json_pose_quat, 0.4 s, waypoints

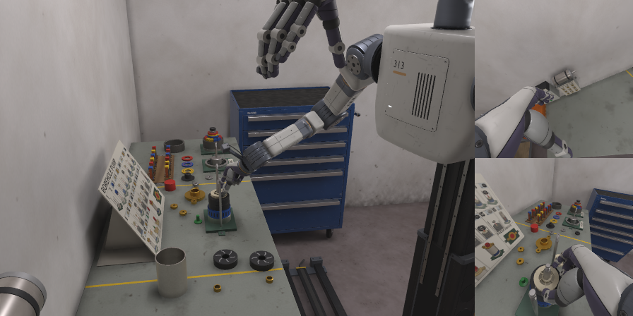R 390 -539 933, 46 -12 -88, -26 -96 0, 30, tips 15 15 125, 15 77 126, 6 44 74, -10 40 66, -21 39 60. L 531 191 1496, 0 0 -100, -100 0 0, 96, tips 15 12 123, 21 -106 124, 4 -106 125, -13 -107 122, -28 -104 102. Base. Camera 823 665 1589, -35 -85 -39, -92 38 -1
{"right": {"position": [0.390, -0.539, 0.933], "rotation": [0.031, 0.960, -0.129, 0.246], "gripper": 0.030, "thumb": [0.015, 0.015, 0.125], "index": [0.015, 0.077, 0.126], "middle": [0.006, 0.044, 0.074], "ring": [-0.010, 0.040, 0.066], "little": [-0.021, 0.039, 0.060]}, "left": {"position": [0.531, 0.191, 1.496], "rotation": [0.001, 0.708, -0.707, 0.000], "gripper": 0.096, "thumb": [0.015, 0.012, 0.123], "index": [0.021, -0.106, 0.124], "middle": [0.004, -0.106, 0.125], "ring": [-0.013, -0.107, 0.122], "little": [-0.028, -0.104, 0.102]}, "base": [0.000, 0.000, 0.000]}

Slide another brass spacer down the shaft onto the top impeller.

{"right": {"position": [0.346, -0.512, 0.983], "rotation": [0.028, 0.962, -0.116, 0.247], "gripper": 0.019, "thumb": [0.015, 0.024, 0.125], "index": [0.015, 0.070, 0.126], "ring": [-0.010, 0.041, 0.066]}, "left": {"position": [0.530, 0.191, 1.496], "rotation": [0.001, 0.708, -0.706, 0.001]}}
